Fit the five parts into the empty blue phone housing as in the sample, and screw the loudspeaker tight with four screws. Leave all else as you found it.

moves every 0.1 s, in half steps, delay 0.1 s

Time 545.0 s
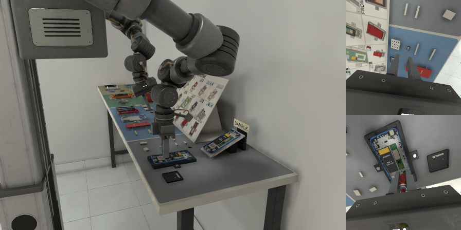C516 R496597457500600500502500400015e530505413 L480574535532594515410535474022e450480584

R501502498500632500500e499500502
R501504498500632500500e499500502
R501502498500630500500e498504499
R501502498500630500500e499500502
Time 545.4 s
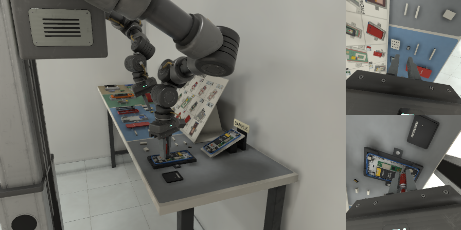C516 R496597457500600500424500436015e530505413 L480574535532594515410535475022e450480584

R498502499500632500500e498504499
R498502499500632500500e499500502
R498502499500630500500
R498502499500622500500e494522487
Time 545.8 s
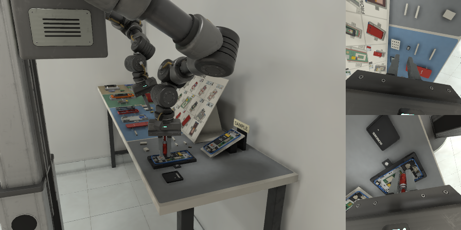C516 R496597457500600500402500519015e530506413 L480574535532594515410535475022e450480584

R500502500502582501500
R501502498500536500500
R501502498500508500500
hold
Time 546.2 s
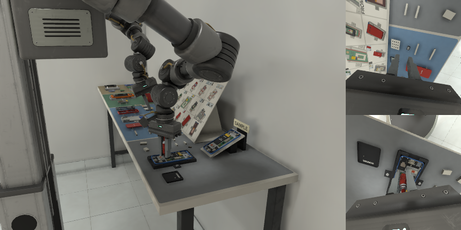C516 R495597457500600500422500562015e529508411 L480574535532594515410535475022e450480584

hold
R500498500e503490507
R500496500500490500500e506478513
R500496500500450500500e511462521 Le506494499
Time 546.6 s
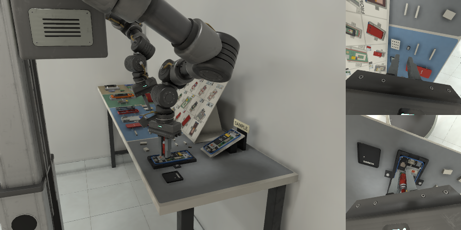C516 R496597457500600500422500562015e530507412 L480574535532594515410535475022e450480584

R500496500500404500500
R500498500500376500500
R500498500500370500500
R500498500500370500500
